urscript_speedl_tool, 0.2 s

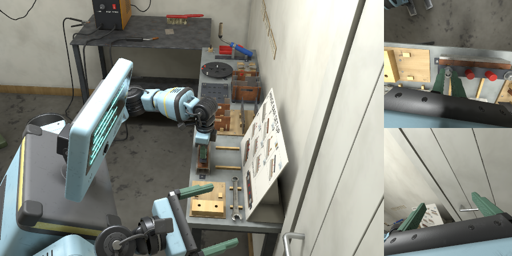R 60 567 449, 92 7 39, 36 29 -89, 110. L 56 914 1017, 0 100 0, 22 0 98, 16. Base. Camera 1827, 1 61 79, 100 -1 0

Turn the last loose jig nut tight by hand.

speedl(in_tool([0.000, 0.000, 0.000, 0.00, 0.00, 0.00]), a=5) # right
rq_move(0) # right
speedl(in_tool([0.000, 0.000, 0.000, 0.00, 0.00, 0.02]), a=5) # left
rq_move(183) # left
set_base([0.000, 0.000, 0.00])
